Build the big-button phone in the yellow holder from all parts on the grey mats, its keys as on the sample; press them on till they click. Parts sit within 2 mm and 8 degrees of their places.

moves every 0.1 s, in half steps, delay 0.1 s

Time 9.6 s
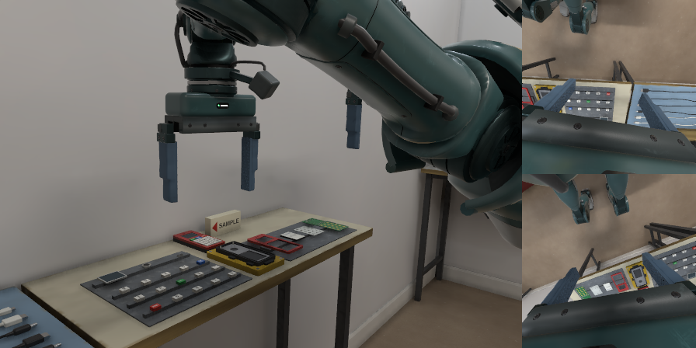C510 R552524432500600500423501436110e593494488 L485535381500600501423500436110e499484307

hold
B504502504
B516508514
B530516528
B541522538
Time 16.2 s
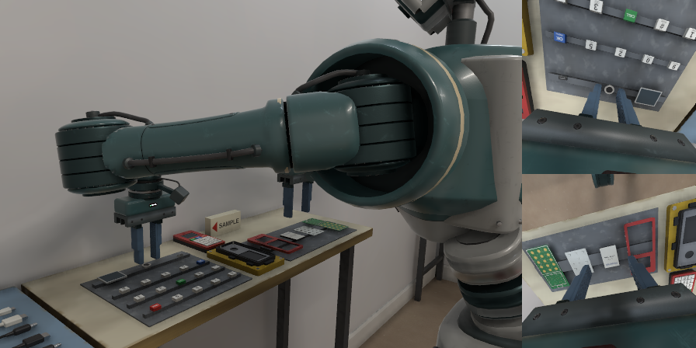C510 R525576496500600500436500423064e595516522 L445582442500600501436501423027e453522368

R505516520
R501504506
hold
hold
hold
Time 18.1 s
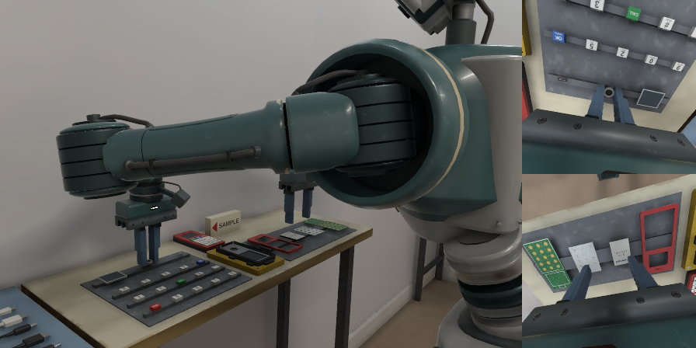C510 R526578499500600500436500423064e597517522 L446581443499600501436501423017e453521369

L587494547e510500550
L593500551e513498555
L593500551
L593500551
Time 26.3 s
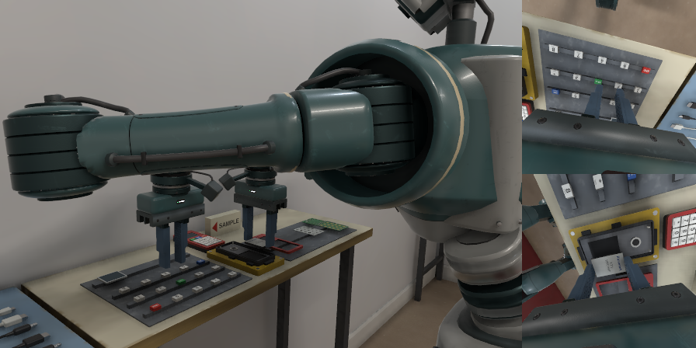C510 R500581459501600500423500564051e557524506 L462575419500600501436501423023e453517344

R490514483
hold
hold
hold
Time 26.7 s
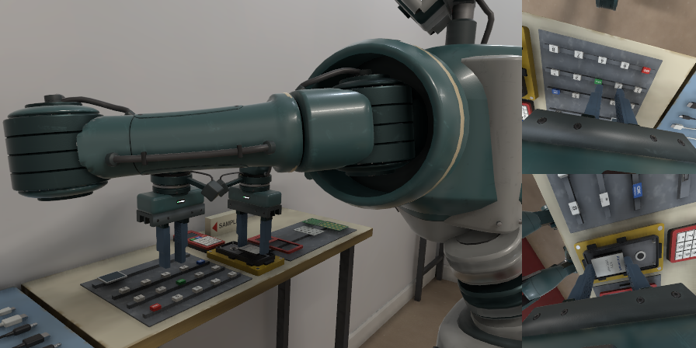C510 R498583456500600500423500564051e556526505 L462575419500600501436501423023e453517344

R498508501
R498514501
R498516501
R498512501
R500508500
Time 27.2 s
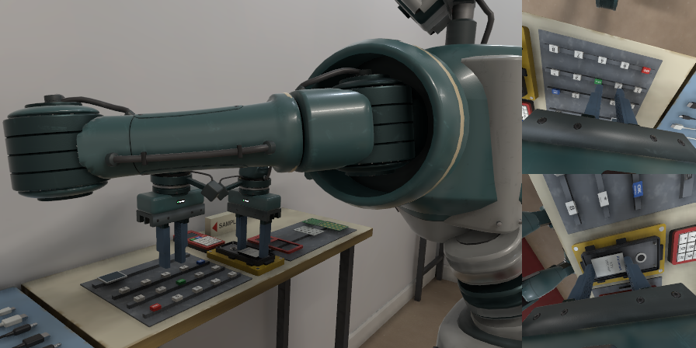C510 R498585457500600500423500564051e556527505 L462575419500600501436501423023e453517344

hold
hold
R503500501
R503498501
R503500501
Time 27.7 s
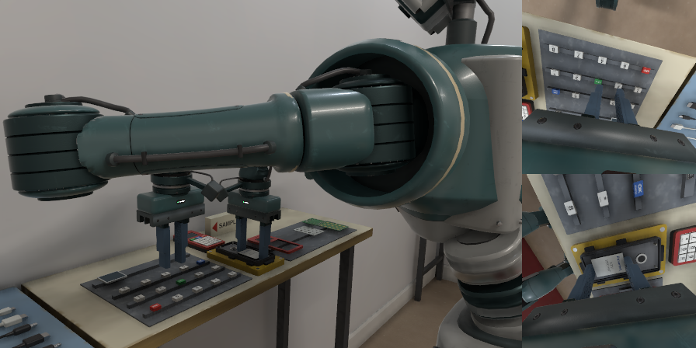C510 R498585457500600500423500564051e556527505 L462575419500600501436501423023e453517344

R501504502
hold
hold
R500502500
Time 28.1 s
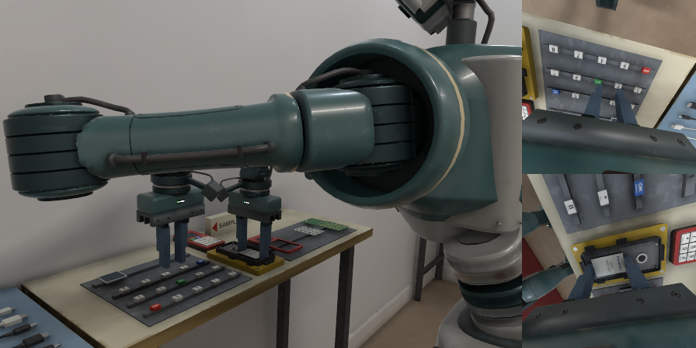C510 R498586457500600500423500564051e556527505 L462575419500600501436501423023e453517344

hold
R500500500500498500515
R500500500500498500504
R500498500
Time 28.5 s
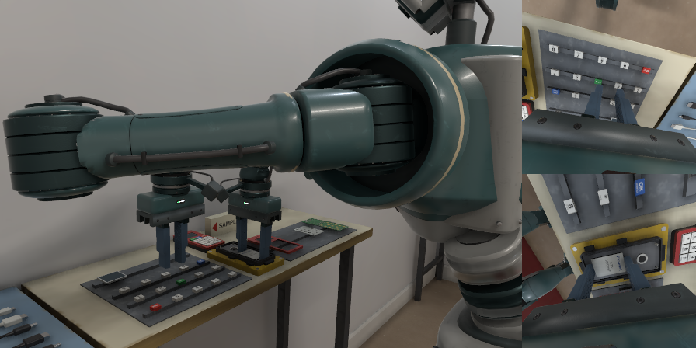C510 R498586457500600500423500563055e556527505 L462575419500600501436501423023e453517344

R500488500
R501478502
R508478509500494500500
R516482521500486500500
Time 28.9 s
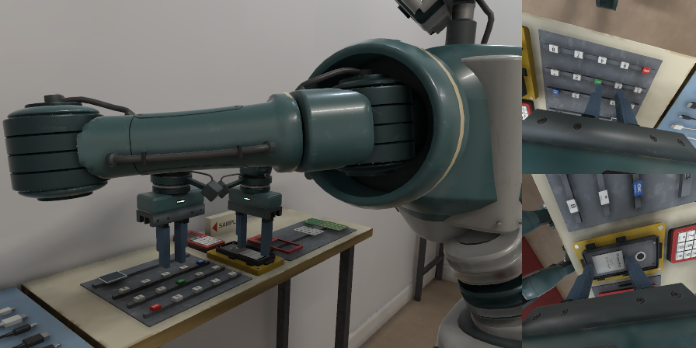C510 R499583458500600500422500562055e557525506 L462575419500600501436501423023e453517344

R526490538500474500500
R535496549500466500500
R540500553500464500500
R540500555500464500500
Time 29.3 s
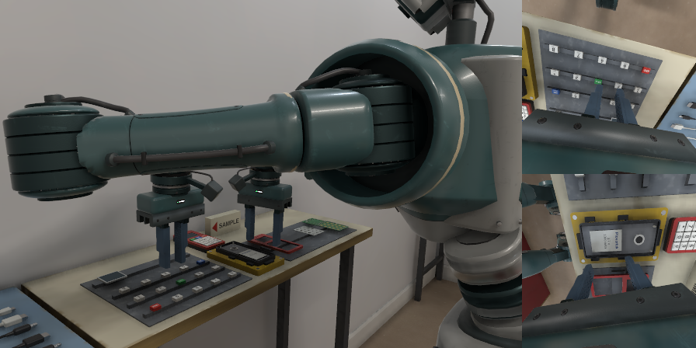C510 R506581467500600500410500543055e566523512 L462575419500600501436501423023e453517344

R541500557500462500500
R541500557500462500500
R541500557502462499500
R539502556502462499500
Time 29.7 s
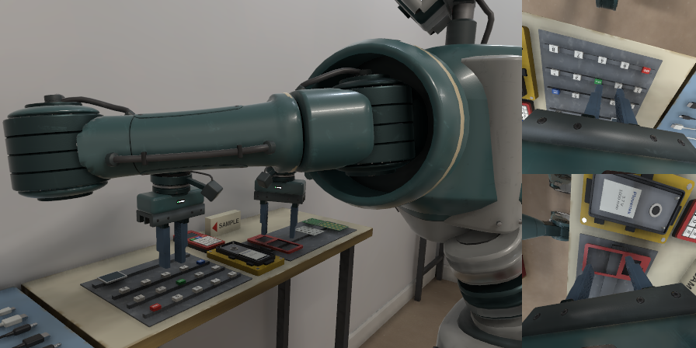C510 R515581479500600500401500516055e579522518 L462575419500600501436501423023e453517344

R539502556499462498500
R541500557499462498500
R541500557502462499500
R540500555502462499500
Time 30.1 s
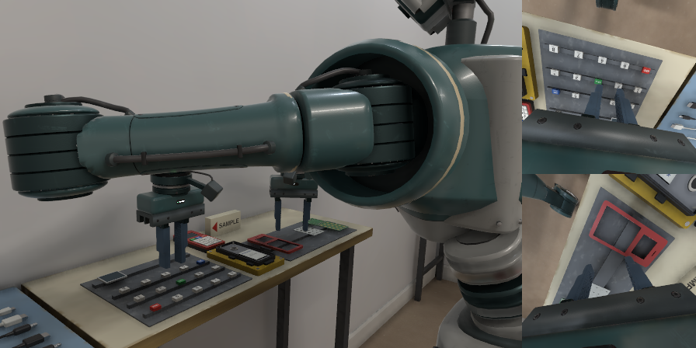C510 R523581491500600500401500488055e592520521 L462575419500600501436501423023e453517344

R540500555500464500500
R540500555500464500500
R540500555500462500500
R540500558502462499500
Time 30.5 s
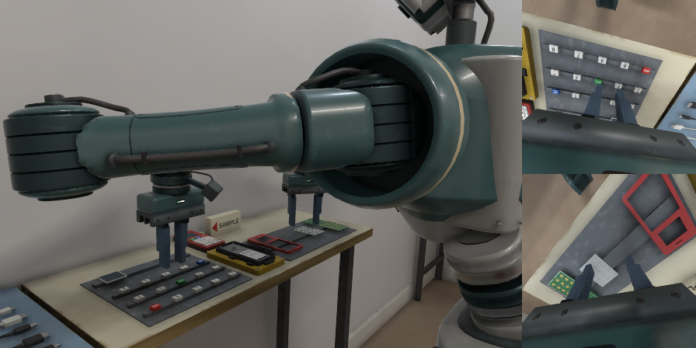C510 R532581503500600499408500462055e604518522 L462575419500600501436501423023e453517344

R540500558502462499500
R541500557502462499500
R540500555500462500500
R540500553500464500500
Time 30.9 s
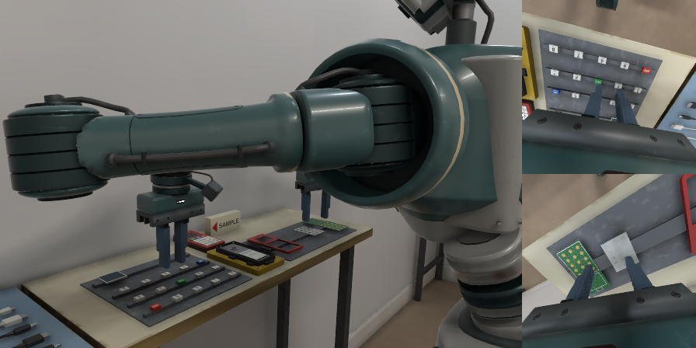C510 R540581515500600500422500437055e615517522 L462575419500600501436501423023e453517344

R534502547500466500500
R527504540502472499500
R517514525502484499500
R508522509
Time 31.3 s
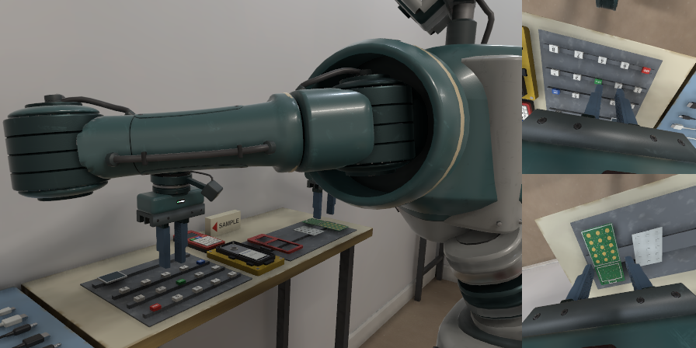C510 R546583523500600500436500423055e620516520 L462575419500600501436501423023e453517344

R503518501
hold
hold
hold
R499512498500500500509e498496501
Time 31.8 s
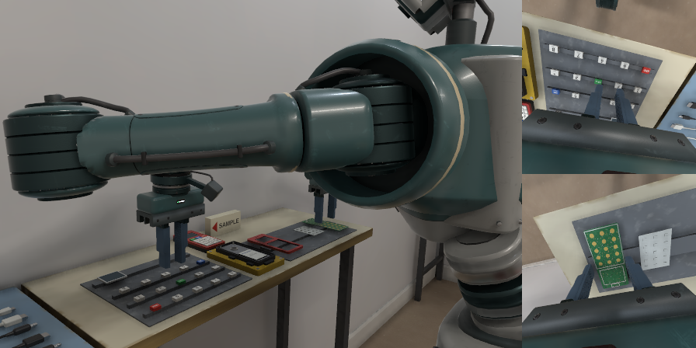C510 R547585523500600500436501423055e620517520 L462575419500600501436501423023e453517344

R501522497
R501516497498500501500
R500506500
hold
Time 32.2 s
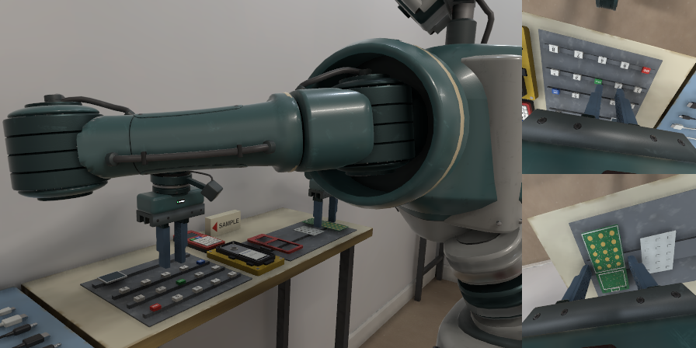C510 R547588523500600499436500423064e620517520 L462575419500600501436501423023e453517344

hold
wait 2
R500502500500498500486
hold
hold
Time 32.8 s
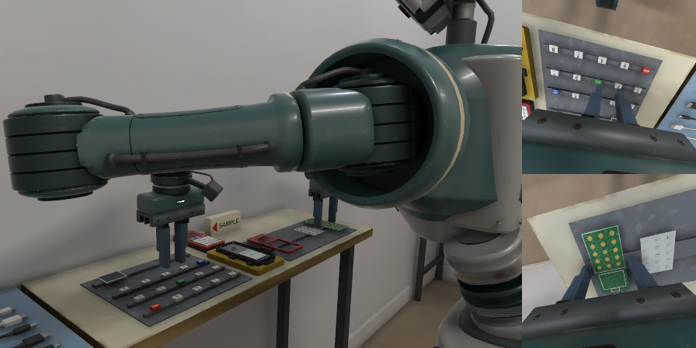C510 R547588523500600500436500423057e620517520 L462575419500600501436501423023e453517344

hold
R498488497
R492464491
R475456473
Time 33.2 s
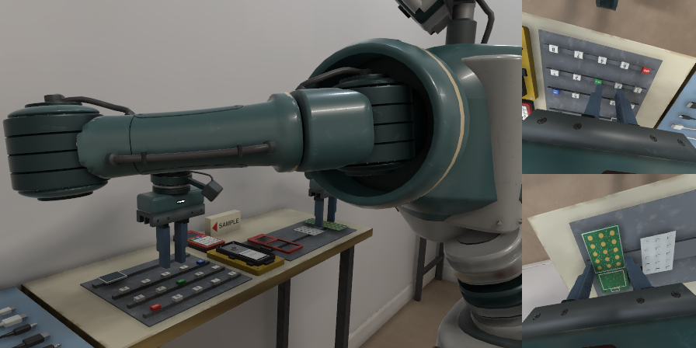C510 R546586523500600500436500423053e620516521 L462575419500600501436501423023e453517344

R452472444
R437490425
R431496419
R430498418e415502504
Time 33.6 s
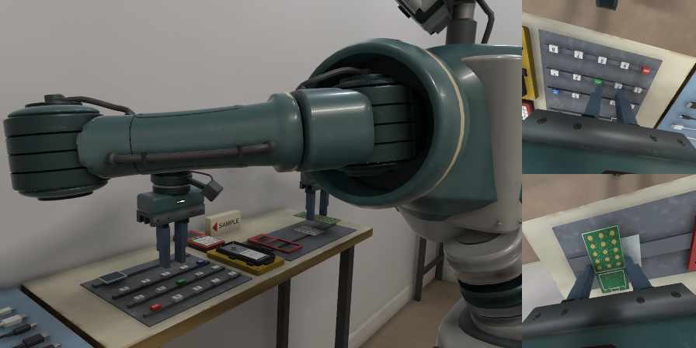C510 R536581511500600500436500423053e607517522 L462575419500600501436501423023e453517344

R430500418
R430500418
R430500418
R430500418
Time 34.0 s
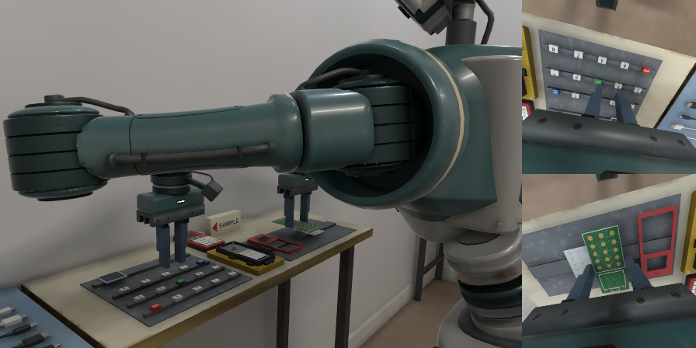C510 R519581491501600500436500423053e587518521 L462575419500600501436500423023e453517344

R430500418
R431500419
R431500419
R435500422
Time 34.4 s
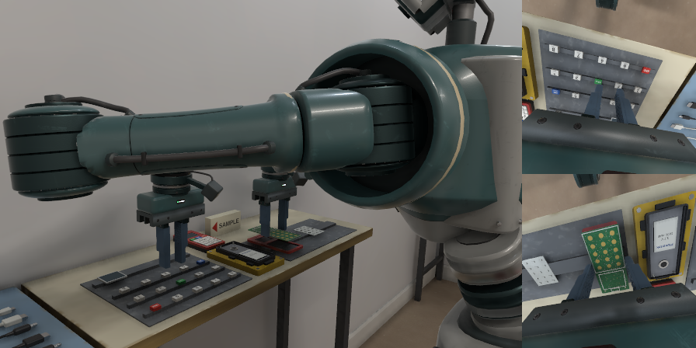C510 R506581475501600500436501423053e567520514 L462575419499600501436501423023e453517344

R437498425
R450502441
R469510462
R485514481
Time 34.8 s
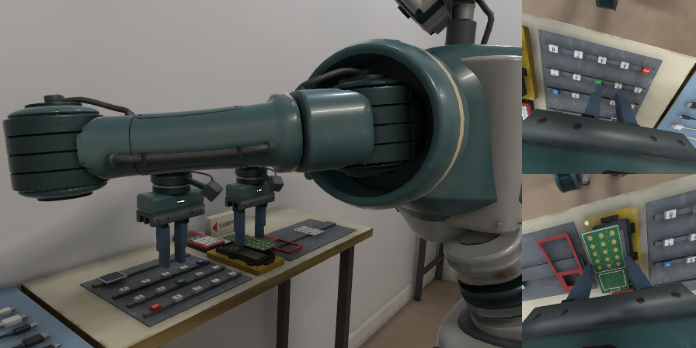C510 R495581461501600500436501423053e554522505 L462575419500600501436501423023e453517344

hold
hold
hold
R501504502
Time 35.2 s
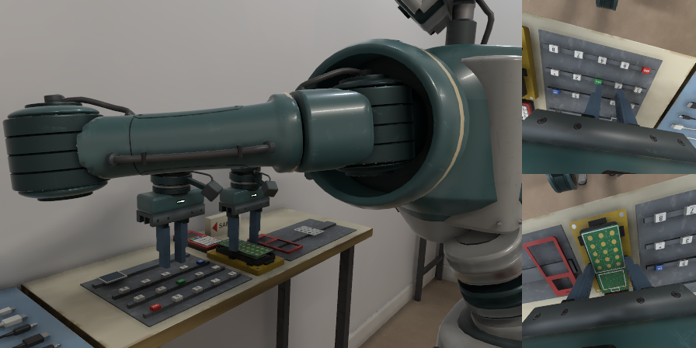C510 R493583460500600500436500423053e554522504 L462575419500600501436501423023e453517344

R502510499
R502510499
R500508500
hold
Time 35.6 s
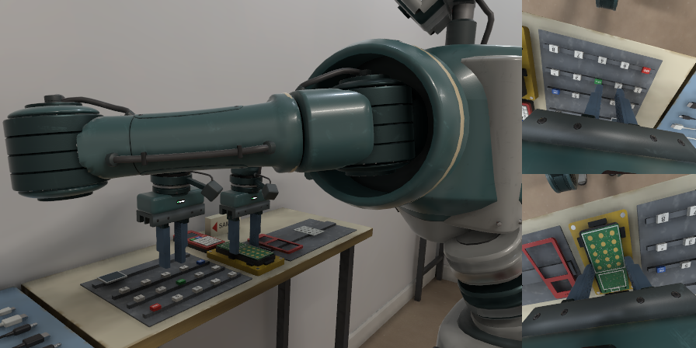C510 R494584460500600500436500423053e554523504 L462575419500600501436501423023e453517344

hold
hold
R500500500500500500514
R500500500500500500506
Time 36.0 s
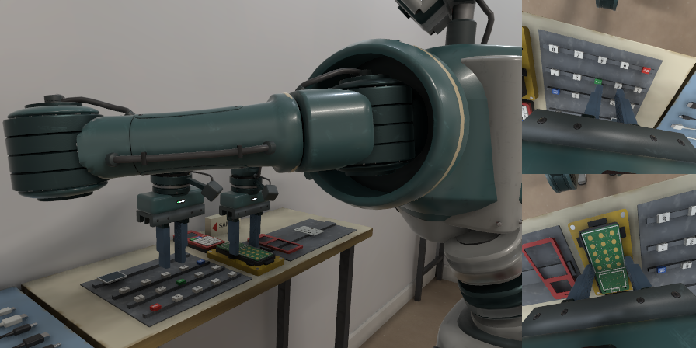C510 R494584460500600500436500423060e554523504 L462575419500600501436501423023e453517344

hold
hold
R501500502
R502502503
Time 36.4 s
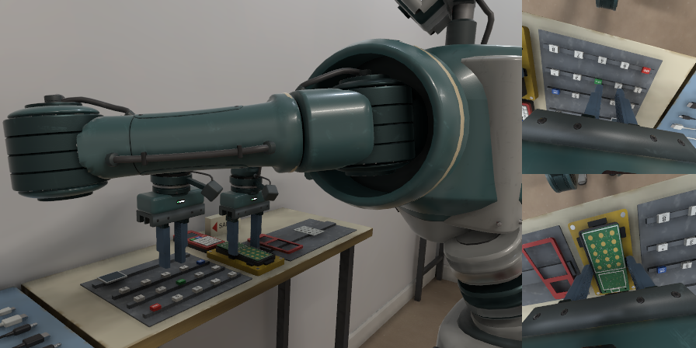C510 R494584460500600500436500423059e554523504 L462575419500600501436501423023e453517344

R505502504
R505500504
R503500505
R502500503
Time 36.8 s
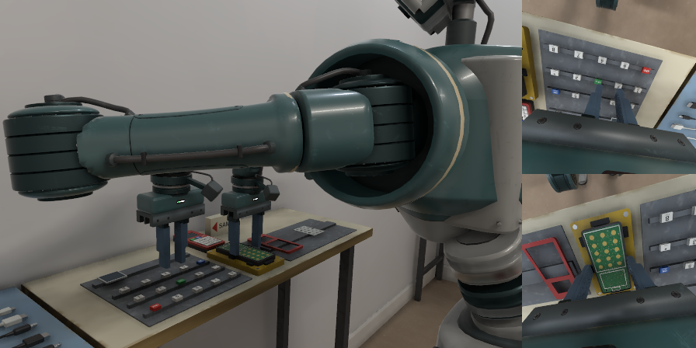C510 R494585461500600500436500423060e555523505 L462575419500600501436501423023e453517344

R501494502
R500488500
R500486500
hold
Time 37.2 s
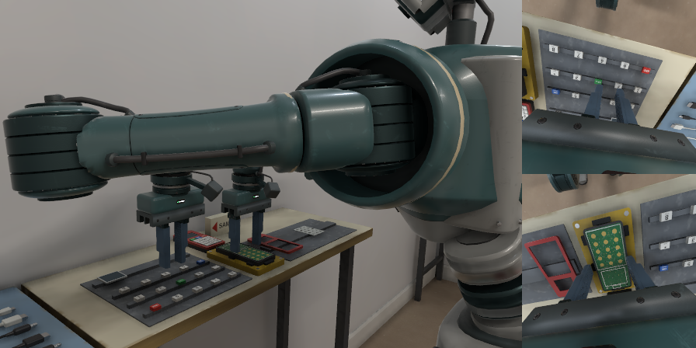C510 R494583461500600500436500423059e555522505 L462575419500600501436501423023e453517344

hold
R500500500
hold
R509500511
R527500531
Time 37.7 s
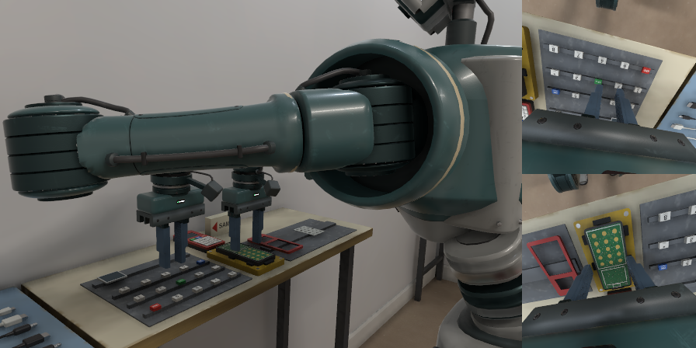C510 R495582462500600500436500423059e556522506 L462575419500600501436501423023e453517344

R544498553
R557498569
R567498577
R569498581
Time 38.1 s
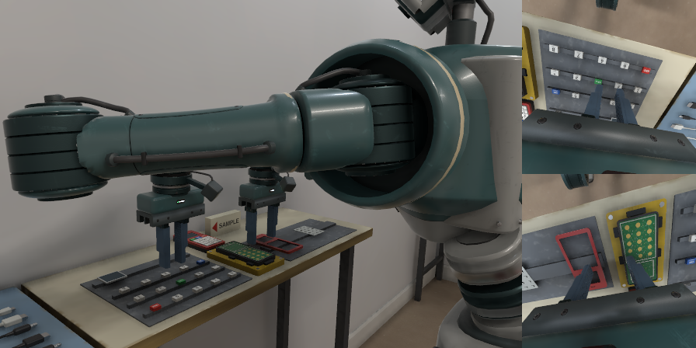C510 R507582475500600500436500423059e570521515 L462575419500600501436501423023e453517344

R569498581
R569498581
R569498581
R569498581
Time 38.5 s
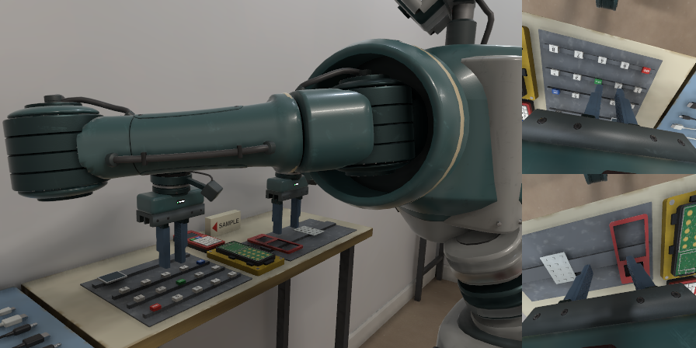C510 R523582495500600499436500423059e591519521 L462575419500600501436501423023e453517344

R565498578e583486508
R557498569e571484503
R542506550
R521520525
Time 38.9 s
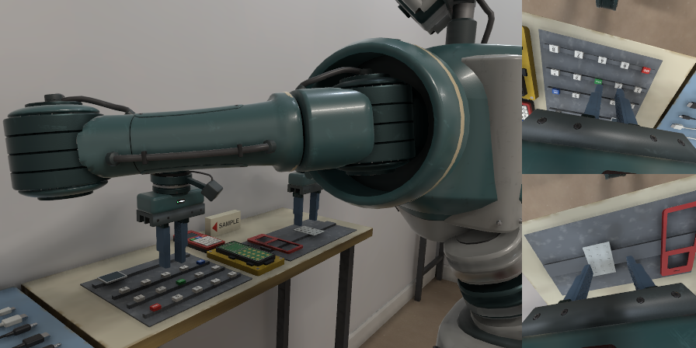C510 R533582507500600499436499423059e606517522 L462575419500600501436501423023e453517344

R507522508
hold
R500502500
hold
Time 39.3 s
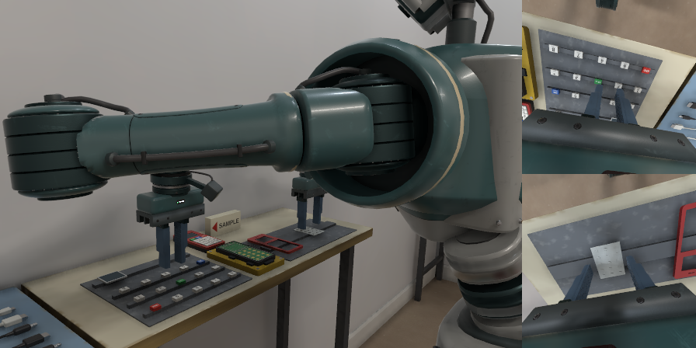C510 R534585508500600499436500423059e607518522 L462575419500600501436501423023e453517344

hold
R500512500
R500524500
R500520500
hold
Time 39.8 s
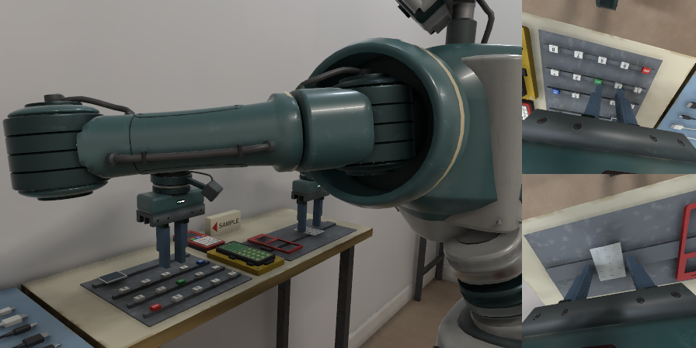C510 R534588508500600499436500423059e606519522 L462575419500600501436501423023e453517344

hold
R500500500500500500487
hold
hold
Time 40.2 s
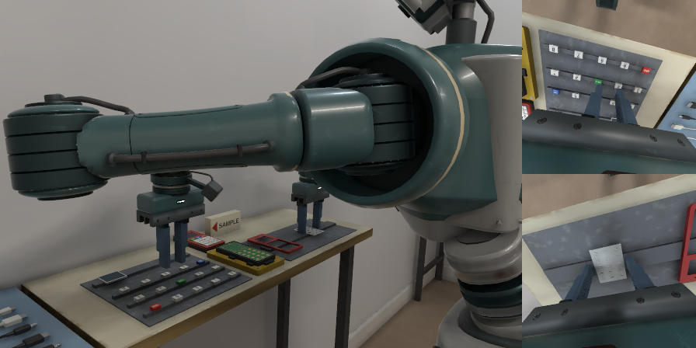C510 R534588508501600500436500423050e606519522 L462575419500600501436501423023e453517344

hold
R495486496
R492462491500500500496
R478454469
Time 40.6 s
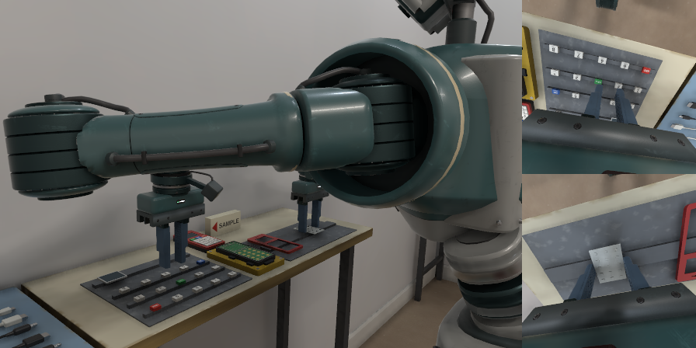C510 R533584507500600500436500423049e606518522 L462575419500600501436501423023e453517344

R457470437
R443490415
R437498409
R436500407e403504484
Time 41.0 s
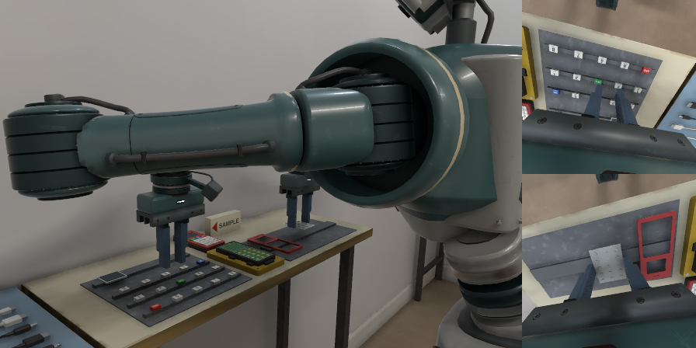C510 R523580491501600500436500423049e591519521 L462575419500600501436501423023e453517344

R436500407
R436500407
R436500407
R439500413
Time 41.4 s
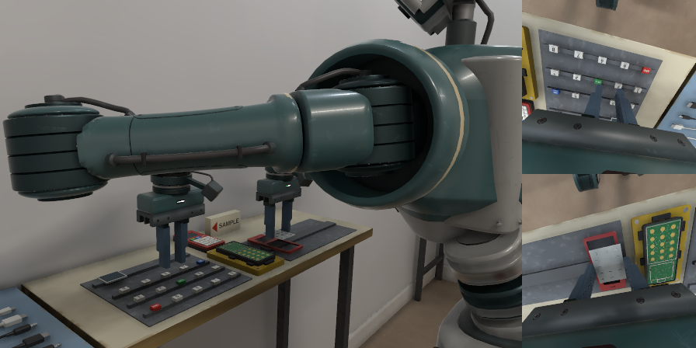C510 R507580469501600500436501423049e570520515 L462575419500600501436501423023e453517344

R443500415
R454504432
R471510457
R486512480
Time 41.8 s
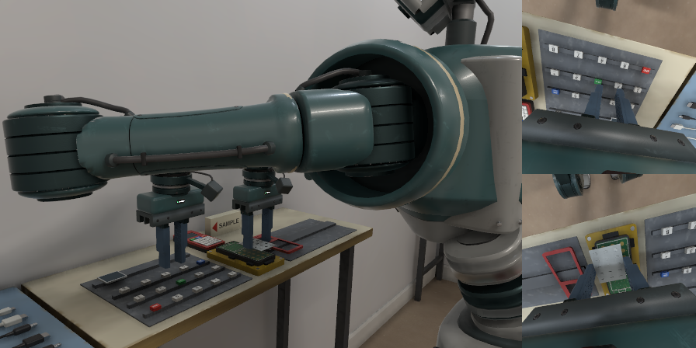C510 R499581457501600500436501423049e556521506 L462575419500600501436501423023e453517344

R494508494
hold
hold
hold
R502506499
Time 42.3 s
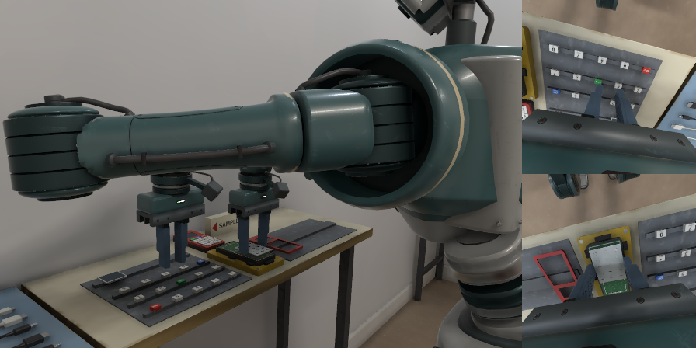C510 R499582456500600500436500423049e555522505 L462575419500600501436501423023e453517344

R502510499
R500510500
R500508500
R500506500
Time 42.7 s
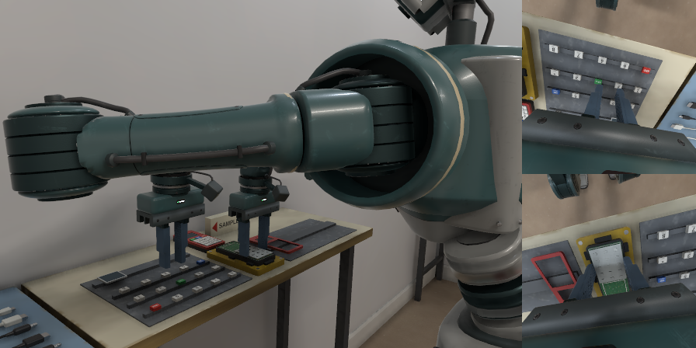C510 R499584456500600500436500423049e555523505 L462575419500600501436501423023e453517344

hold
hold
R500500500500500500514
R500500500500500500506
hold
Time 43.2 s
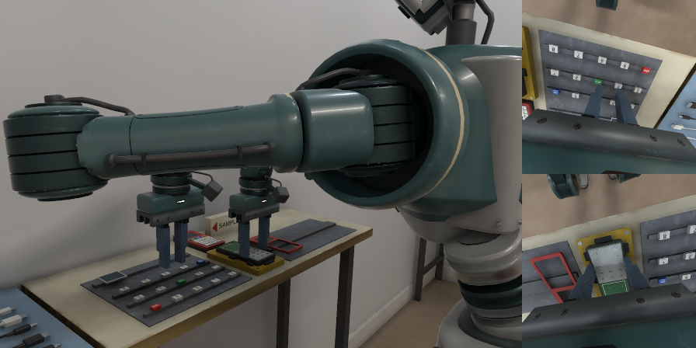C510 R499585456500600500436500423054e555523505 L462575419500600501436501423023e453517344

hold
hold
hold
hold
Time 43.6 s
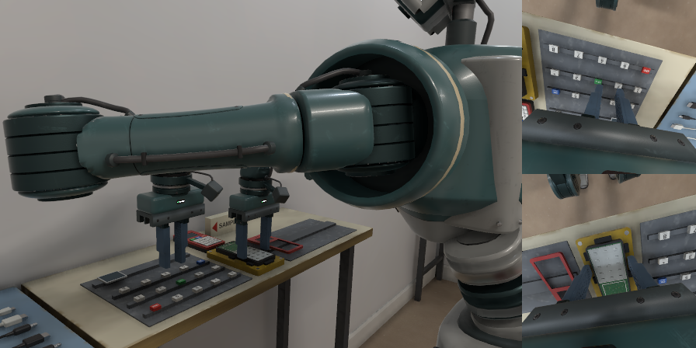C510 R499585456500600500436500423056e555523505 L462575419500600501436501423023e453517344

hold
R500498500
R500488500
R502478503
R512482521
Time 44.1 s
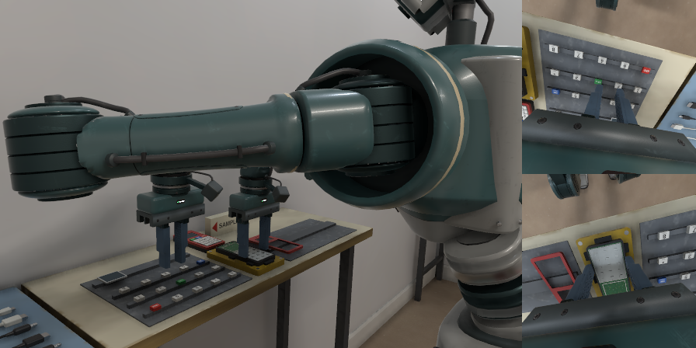C510 R499583456500600500436500423055e555522506 L462575419500600501436501423023e453517344

R525492541 L500500504
R538496559 L498504524500498500500
R548496572 L495508549
R552496579 L492512571500496500500
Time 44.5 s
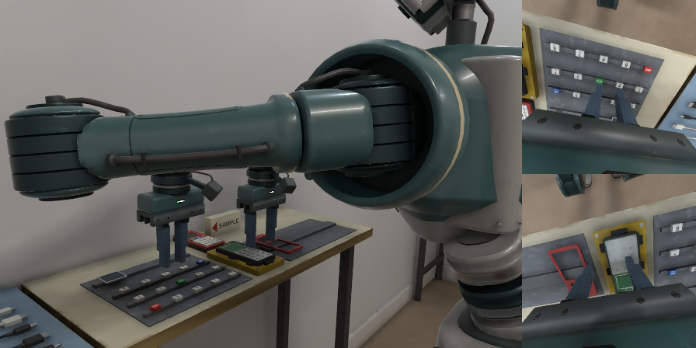C510 R505581466500600500436500423055e566520513 L462575423500600501436501423023e452518350

R553494581 L489514587500494500500
R553494581 L490516595500494500500
R553494581 L490516595500496500500
R551496577 L490516591500496500500
